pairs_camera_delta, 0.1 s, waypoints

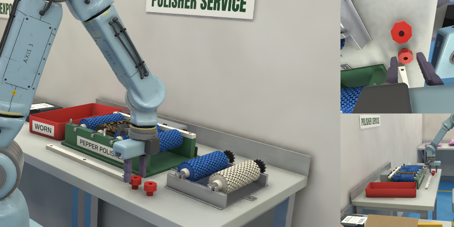R -72 143 1046, -7 97 22, -65 12 -75, 38. Camera 404, 7 -97 -22

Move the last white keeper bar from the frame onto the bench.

position x=+9 y=-87 z=+28 rotation rx=+0.2 ry=-0.2 rz=-0.1
